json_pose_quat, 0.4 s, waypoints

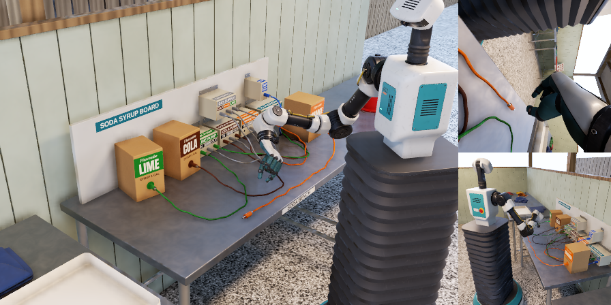R 411 -205 125, 54 40 -74, -57 82 2, 10, tips 15 29 125, 15 65 126, 6 43 75, -10 40 66, -21 39 60. Base. Camera 904 1401 1053, -19 -88 -44, -98 21 1
{"arm": {"position": [0.411, -0.205, 0.125], "rotation": [0.339, -0.274, 0.892, 0.118], "gripper": 0.010, "thumb": [0.015, 0.029, 0.125], "index": [0.015, 0.065, 0.126], "middle": [0.006, 0.043, 0.075], "ring": [-0.010, 0.040, 0.066], "little": [-0.021, 0.039, 0.060]}, "base": [0.000, 0.000, 0.000]}

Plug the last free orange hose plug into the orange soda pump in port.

{"arm": {"position": [0.417, -0.200, 0.119], "rotation": [0.340, -0.274, 0.892, 0.119], "thumb": [0.015, 0.028, 0.124], "middle": [0.006, 0.043, 0.074], "little": [-0.021, 0.039, 0.059]}, "base": [0.000, 0.001, 0.006]}
